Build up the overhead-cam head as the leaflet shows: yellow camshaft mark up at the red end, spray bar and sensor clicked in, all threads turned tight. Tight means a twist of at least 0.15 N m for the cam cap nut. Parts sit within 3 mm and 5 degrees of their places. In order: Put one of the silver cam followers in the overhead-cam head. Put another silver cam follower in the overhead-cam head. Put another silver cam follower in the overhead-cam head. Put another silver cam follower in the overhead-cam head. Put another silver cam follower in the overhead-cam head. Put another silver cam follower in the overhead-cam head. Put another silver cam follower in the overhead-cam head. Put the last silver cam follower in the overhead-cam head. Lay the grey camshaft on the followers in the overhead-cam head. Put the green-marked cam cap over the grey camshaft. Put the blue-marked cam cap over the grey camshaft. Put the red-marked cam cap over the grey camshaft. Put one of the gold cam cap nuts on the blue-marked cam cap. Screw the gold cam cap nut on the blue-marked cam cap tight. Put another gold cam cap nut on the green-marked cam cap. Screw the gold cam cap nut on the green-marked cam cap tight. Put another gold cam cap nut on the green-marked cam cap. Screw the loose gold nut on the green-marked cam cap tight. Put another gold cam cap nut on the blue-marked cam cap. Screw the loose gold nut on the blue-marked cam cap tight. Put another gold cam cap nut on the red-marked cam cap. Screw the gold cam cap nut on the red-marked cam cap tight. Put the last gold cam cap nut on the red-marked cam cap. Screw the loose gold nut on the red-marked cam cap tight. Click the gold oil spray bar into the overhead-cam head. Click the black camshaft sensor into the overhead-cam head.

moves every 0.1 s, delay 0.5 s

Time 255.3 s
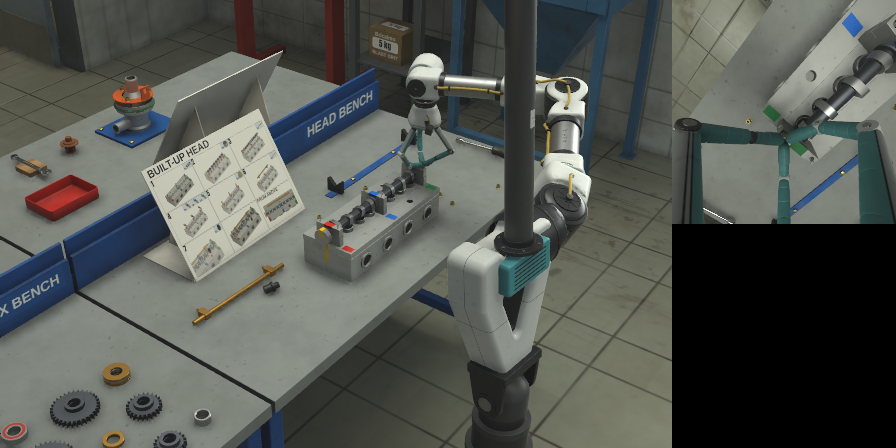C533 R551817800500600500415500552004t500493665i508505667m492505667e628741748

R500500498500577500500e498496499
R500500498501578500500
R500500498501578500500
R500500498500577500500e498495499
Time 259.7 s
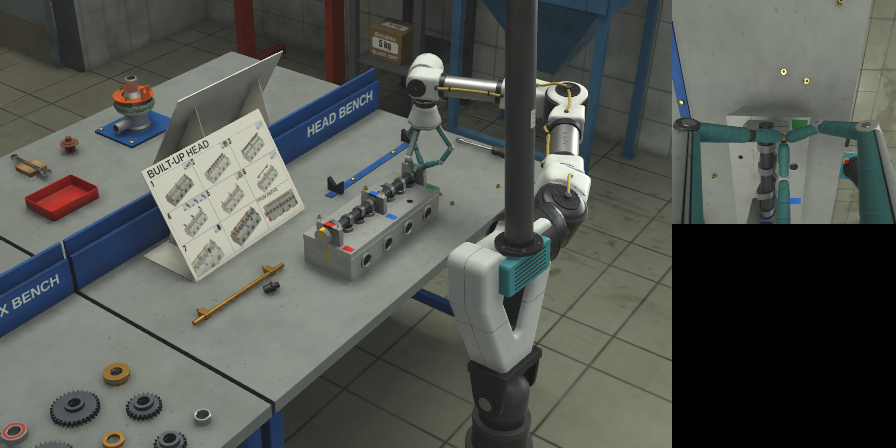C533 R552817800500600500541500409007t500490668i508505668m491505668e629744749

R500499498500558500500
R500499498500565500500
R500499498500568500500t500514492i479488484m521488485e498497500
R500499498500569500500i478488484m522488484
R500499498500569500500i478488482m523488483
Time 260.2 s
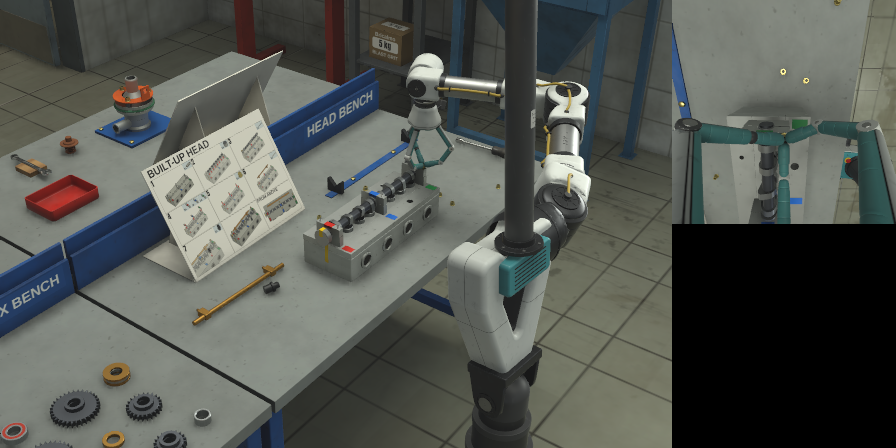C533 R551817800500600500536500407004t500494665i508505667m492505667e629745749

R500499498500569500500t500515491i477487482m523487483e500498499
R500499498500569500500i476487481m524487482
R500499498500569500500m525487481
R500499498500569500500t500516490i475486479m525486480e499496499
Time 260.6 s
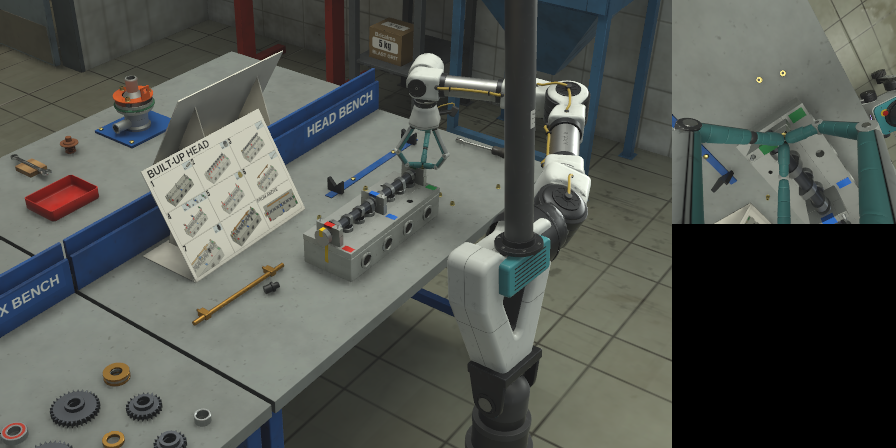C533 R551817800500600500470499405004t500494665i508505667m492505667e629744749

R500499498500569500500
R500499498500569500500t500517490i474486478m527486479
R500499498500569500500
R500499498500569500500e498497500
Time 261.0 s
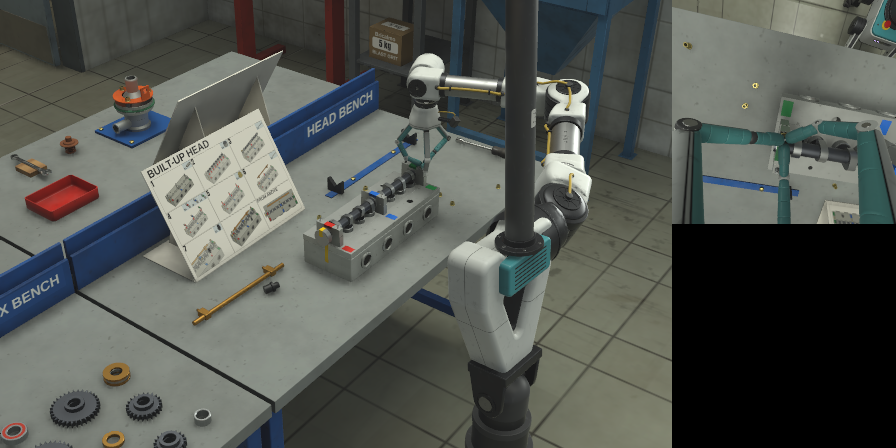C533 R551817800500600500412500453004t500494665i508505667m492505667e629743748

R500499498500569500500
R500499498500569500500i473485477m527485478
R500499498501569500500e498497500
R500499499500569500500
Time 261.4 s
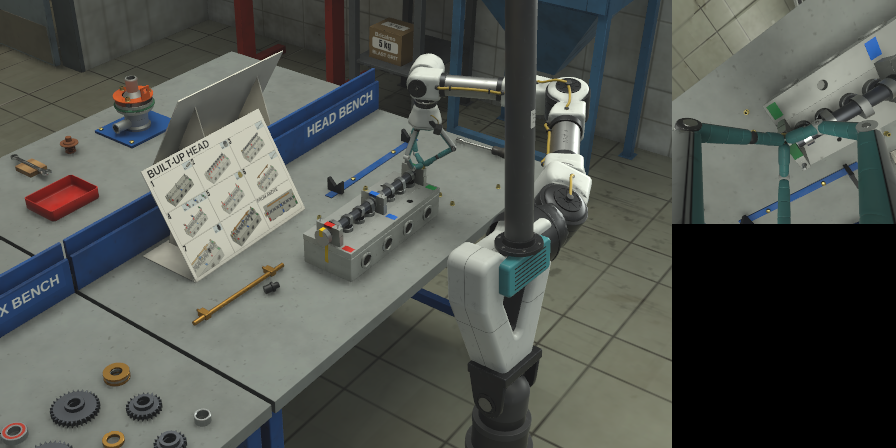C533 R551817800500600500404500527004t500494665i508505667m492505667e629741748

R501499499500567500500
R501499499500554500500
R501499498501540500500t500516491m527486478
R501499498501529500500e499498500
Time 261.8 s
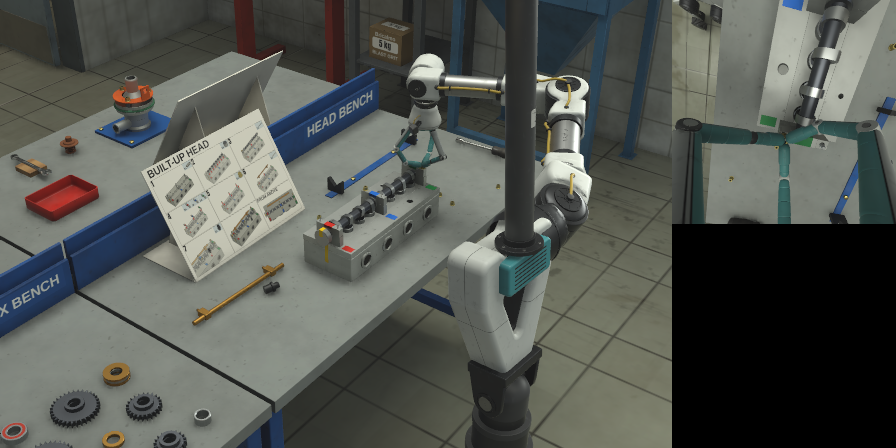C533 R551817800500600500450500586004t500494665i508505667m492505667e629740748

R501499498500523500500
R501499498500521500500
R501499498500521500500t500516492m528486478
R501499498500521500500i472486476
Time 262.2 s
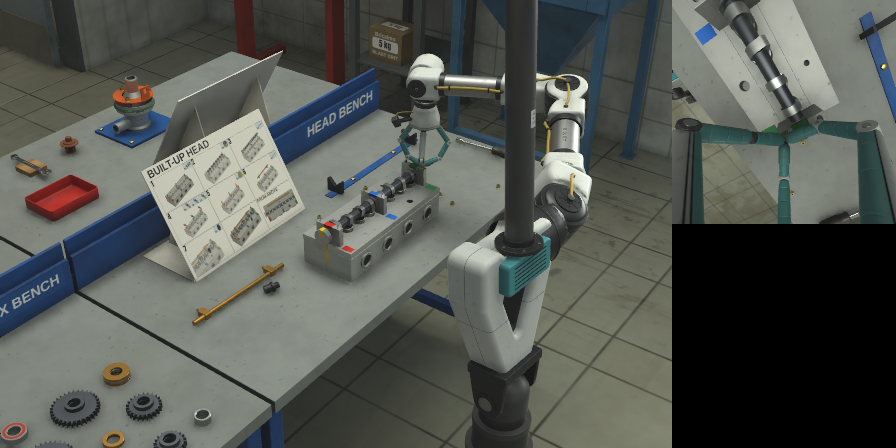C533 R551817800500600500520500598004t500494665i508505667m492505667e628740748

R501499498500521500500
R501499498500520500500
R501499498501520500500
R501499498501520500500e498497500
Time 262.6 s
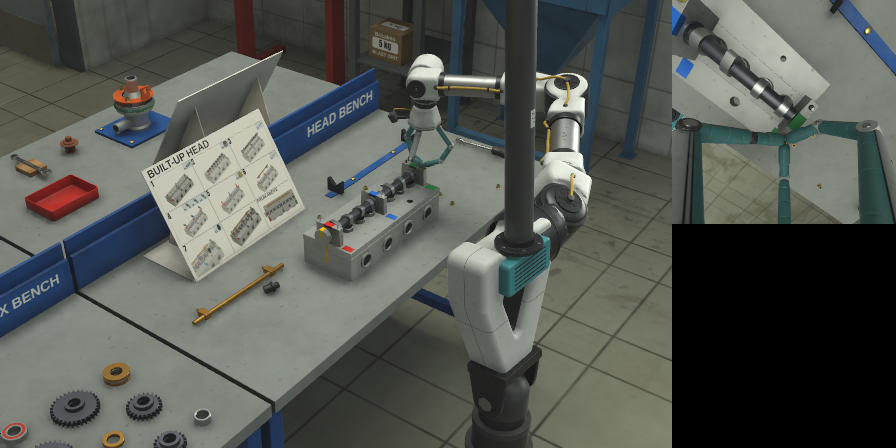C533 R551817800500600500548500588004t500494665i508505667m492505667e628739748

R501499498500521500500t500515493m528486477
R501499498500521500500
R501499498500520500500
R501499498501516500500
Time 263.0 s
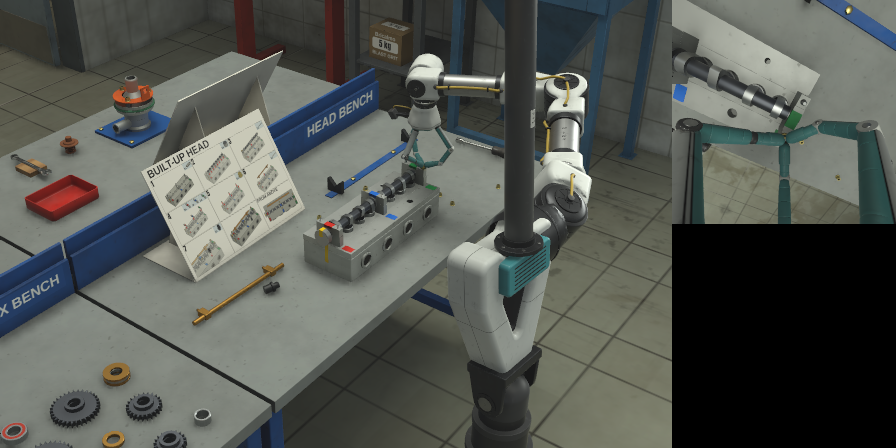C533 R551817800500600500567500574004t500494665i508505667m492505667e628739748

R501499498500512500500t500514493i471486475
R501499498500510500500
R501499498500508500500
R501499498501508500500
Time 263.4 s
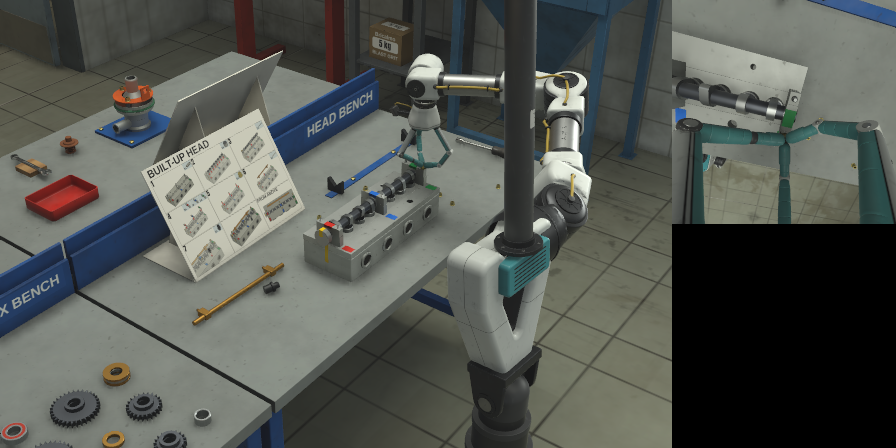C533 R551817800500600500582500557004t500494665i508505667m492505667e628738748

R501499498501507500500
R501499498500507500500
R501499498500507500500
R501499499500507500500t500514494i470487474m528486476
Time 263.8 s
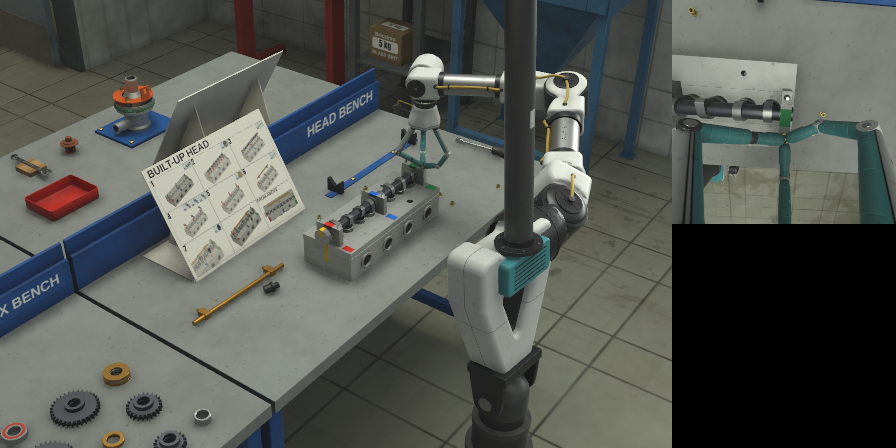C533 R551817800500600500590500544004t500494665i508505667m492505667e628738748

R501499499500507500500
R500498498500499500500
hold
hold
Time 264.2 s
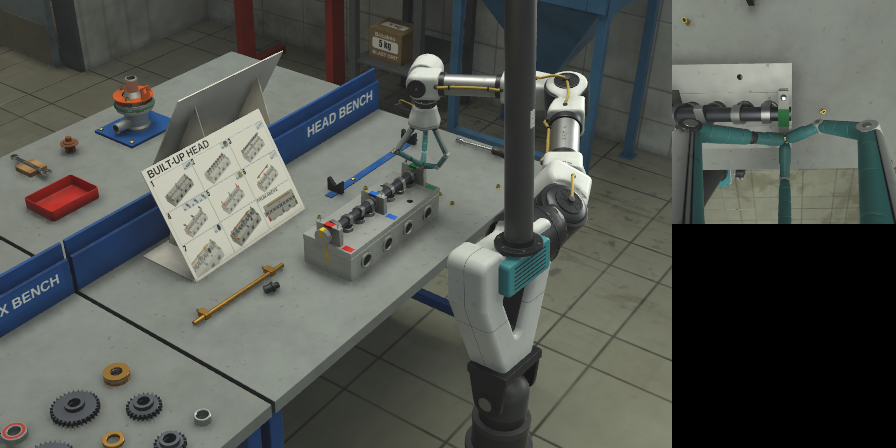C533 R551817800500600500593500536004t500494665i509505667m493506667e628738747

hold
Rt500513495i470488473m528485475
Rt500508497i478491484m520489485
Rt500502499i494498497m505497497
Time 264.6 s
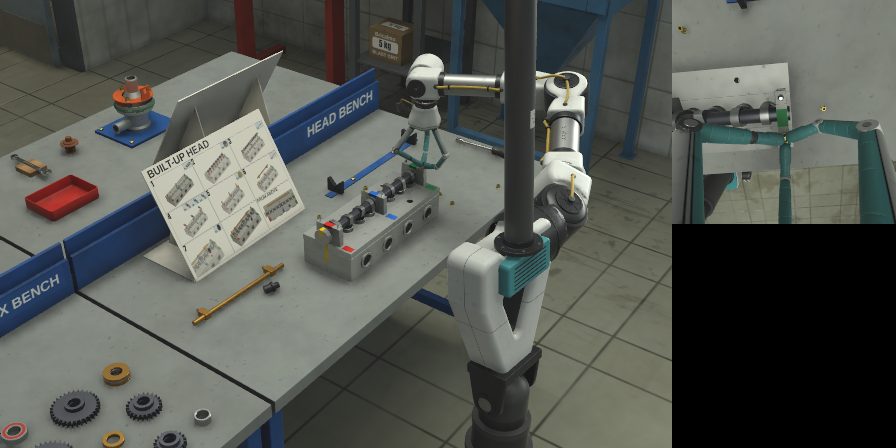C533 R551817800500600500595500531005t500494665i509505667m493506667e628738748

Rt500499500i500500501m500500501
Rt500498500i501501500m499501500
Rt500497500i502501500m498501500
Rt500497500i502502500m497502500
Rt500494501i505503500m495502500
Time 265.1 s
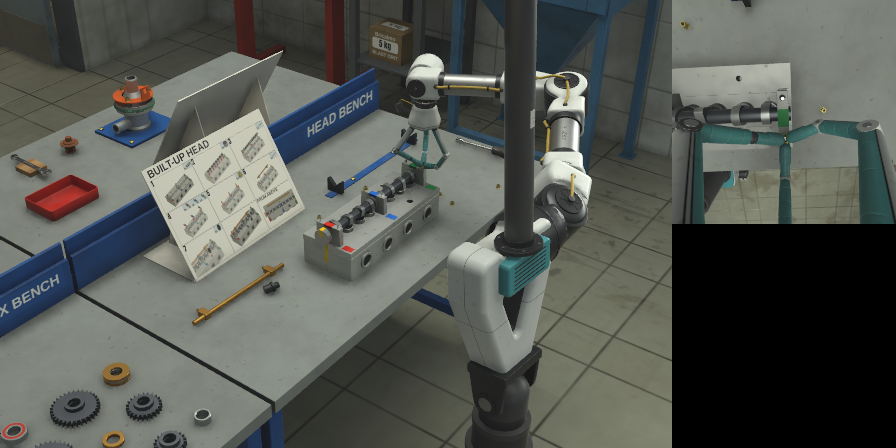C533 R551817800500600500594500534004t500494665i509505667m493506667e628738748

Rt500494501i503502500
hold
Rt500498501
R501497499m500499500
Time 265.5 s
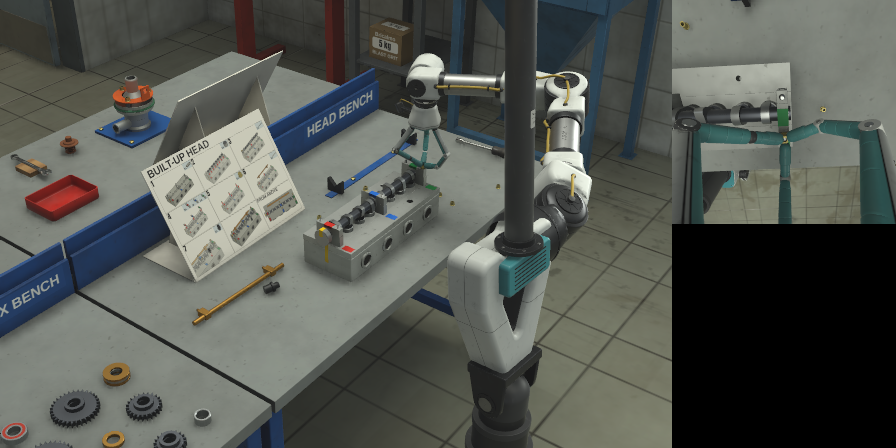C533 R551817800500600500594500534007t500492665i510505668m492507667e628738748

R502491500
R506487503
R512489509
R519496517
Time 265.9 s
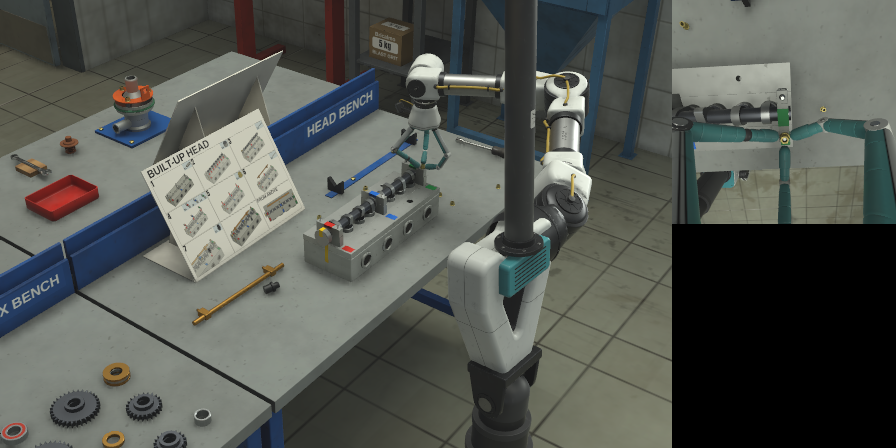C533 R551817800500600500594500534018t500485666i514508668m487509668e628738748

R523505529
R526512538e491507504
R532519543e490508504
R539524543
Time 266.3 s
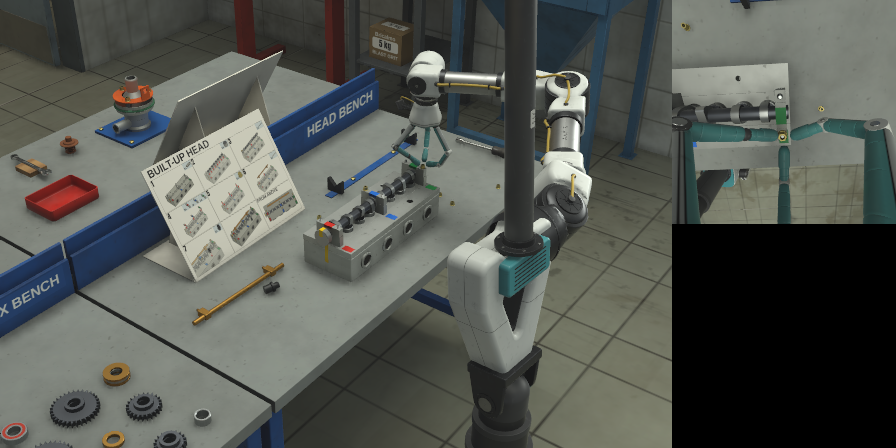C533 R552815801500600500594500534018t500485667i514508668m487508668e628738747

R548529540
R555532535
R560533528
R562533521
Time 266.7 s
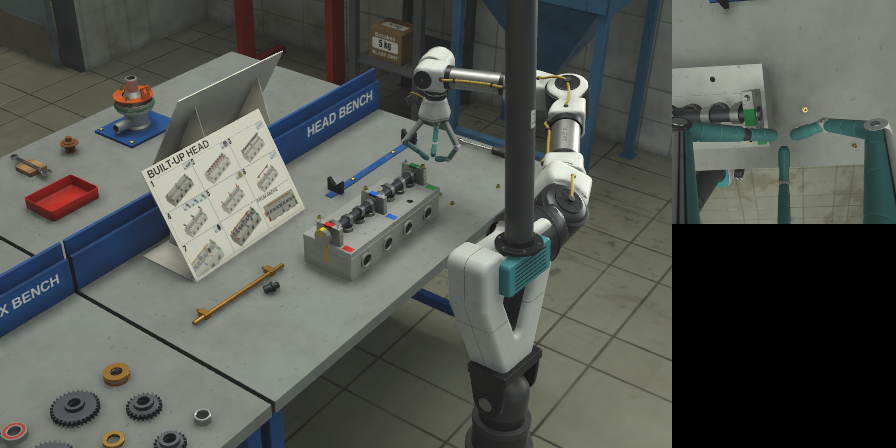C533 R559817810500600499594500534018t500485667i514508668m487508668e628739748

R561530513
R557528505501501500500
R551524498
R545521495
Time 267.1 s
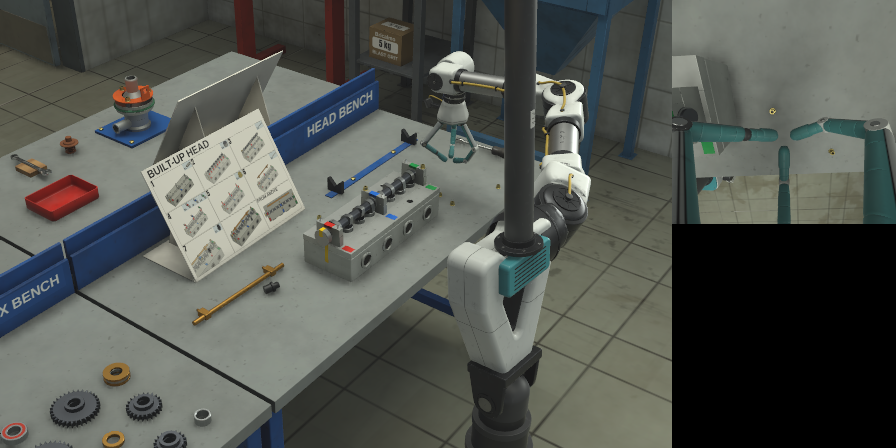C533 R574827824500600499594501533018t500485667i514508668m487508668e628743749

R538518496
R530517499
R521515501
R514513501
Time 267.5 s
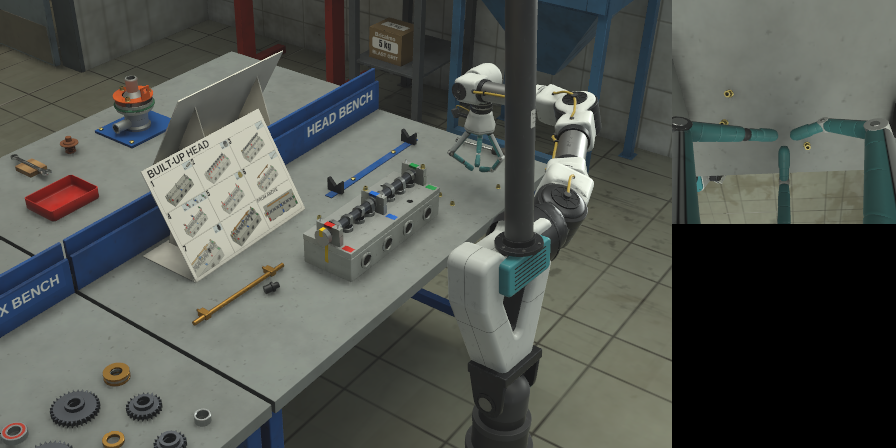C533 R591836829500600499594501533018t500485667i514508668m487508668e636750748

hold
hold
hold
hold
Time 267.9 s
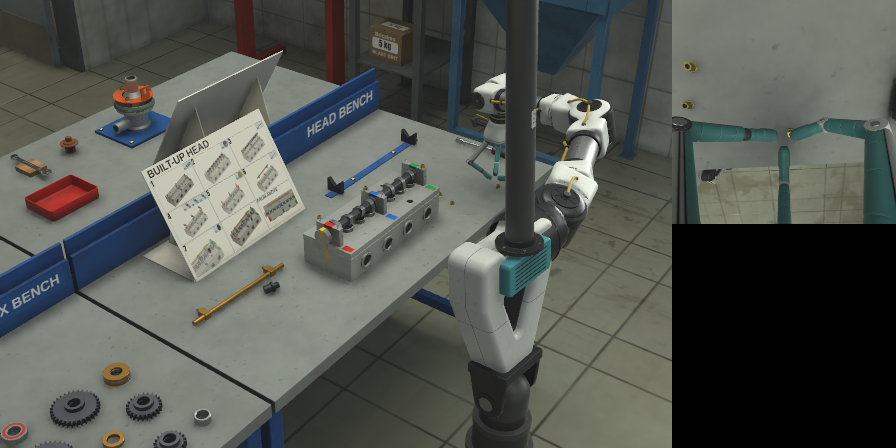C533 R606844829499600500595501533018t500485667i514508668m487508668e644754745

R499501498500515499500
R498503499500528499500
R498506499501533499500
R499508499501528499500
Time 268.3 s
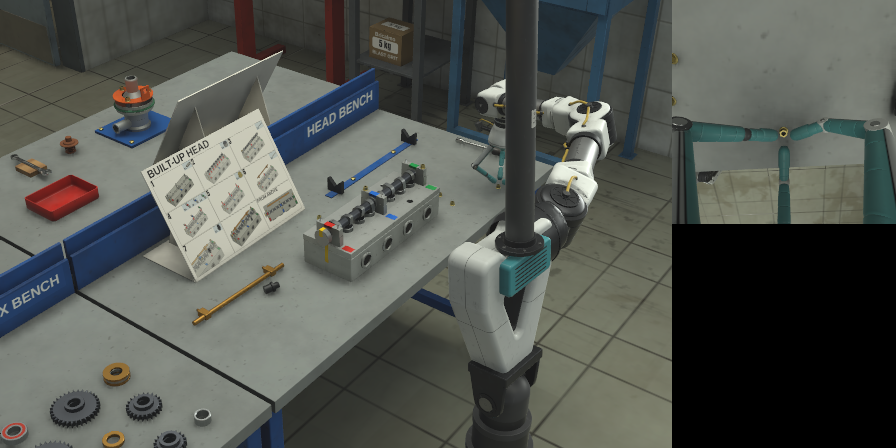C533 R608847830500600500595500533018t500485667i514508668m487508668e644755745

R500509498501518500500
R500507498500509500500t500502500i497498499m502498500
R500504498t500505500i495497499m504497500
Ri495497500m504498500
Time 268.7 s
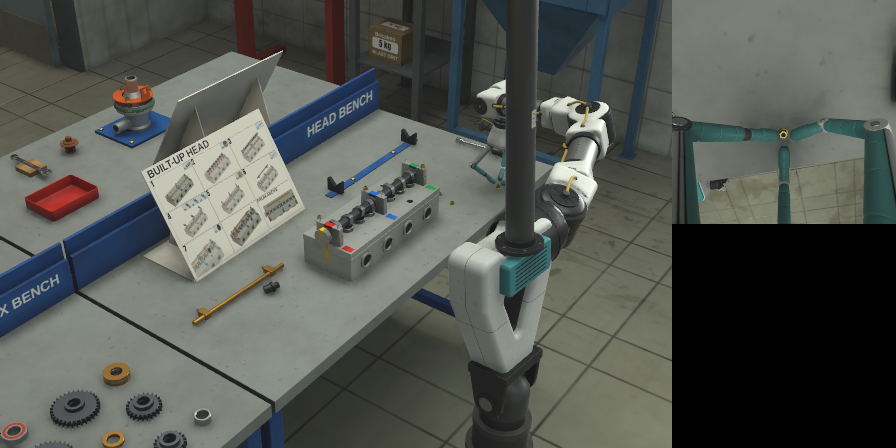C533 R608848830500600500599500516018t500485667i514508668m487508668e643755745

Rt500505500i496498500m505498500
Rt500505500i496498500m504498500
Rt500501500i499499499m501499499
Rt500502498i496497497m504498497
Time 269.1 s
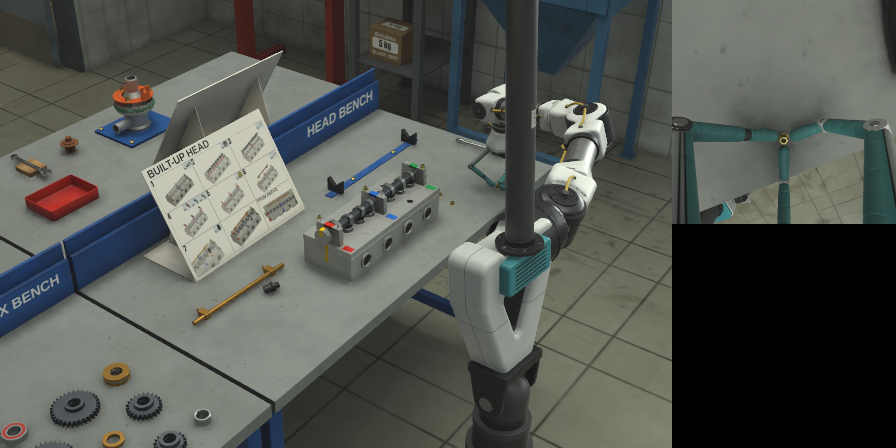C533 R608851830501600500600499496016t500486667i512507668m488507667e643756746

Rt500504496i493496495m506496495
Rt500506496i492496495m507496495
Ri493496496m507496496
Rt500505497
hold
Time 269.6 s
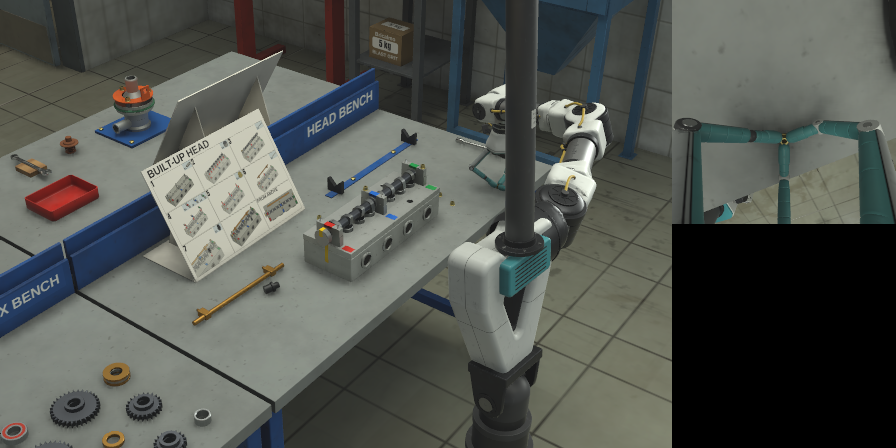C533 R608851830501600500600499495007t500491668i509505668m491505668e642756746

hold
R498490497500493500500
R495481496500483500500
R486474494500465500500e497493500
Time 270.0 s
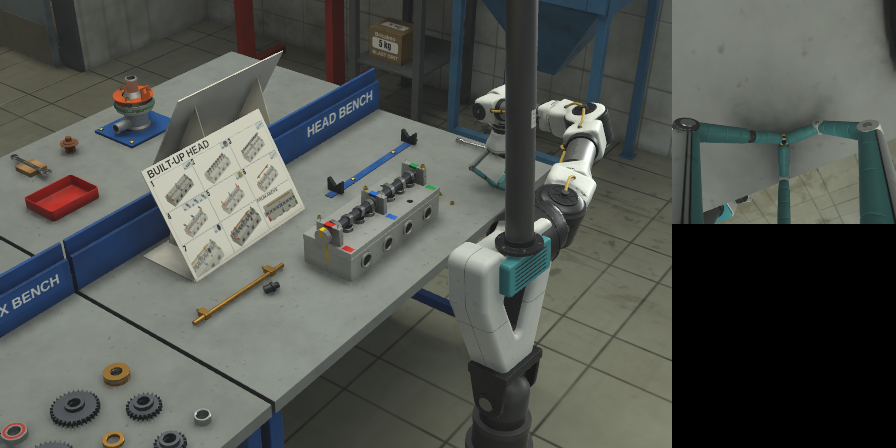C533 R608851830501600500600499495006t500491666i508505667m492505667e642756746

R478471491500448500500e496490500
R471471489500435500500
R469473488500428500500
R469476488500426500500
